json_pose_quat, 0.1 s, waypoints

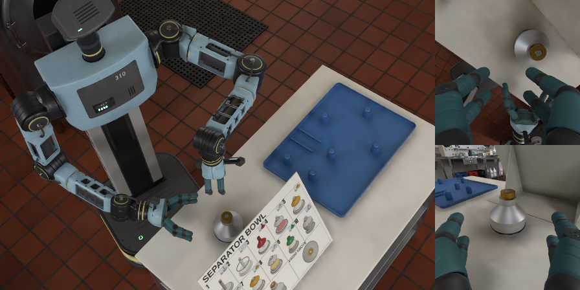R 476 18 83, 61 77 -17, 78 -62 0, 112, tips 19 -66 131, 19 66 131, -19 66 131, -19 -66 131. L 478 125 194, 0 0 -100, 82 -57 0, 46, tips 19 31 131, 19 -31 131, -19 -31 131, -19 31 131. Base. Camera 1246 -214 1627, -51 24 -83, 54 84 -9
{"right": {"position": [0.476, 0.018, 0.083], "rotation": [0.279, -0.689, -0.333, -0.580], "gripper": 0.112, "thumb": [0.019, -0.066, 0.131], "index": [0.019, 0.066, 0.131], "middle": [-0.019, 0.066, 0.131], "ring": [-0.019, -0.066, 0.131]}, "left": {"position": [0.478, 0.125, 0.194], "rotation": [0.001, 0.885, 0.465, 0.000], "gripper": 0.046, "thumb": [0.019, 0.031, 0.131], "index": [0.019, -0.031, 0.131], "middle": [-0.019, -0.031, 0.131], "ring": [-0.019, 0.031, 0.131]}, "base": [0.000, 0.000, 0.000]}

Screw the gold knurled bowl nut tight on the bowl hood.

{"done": true}
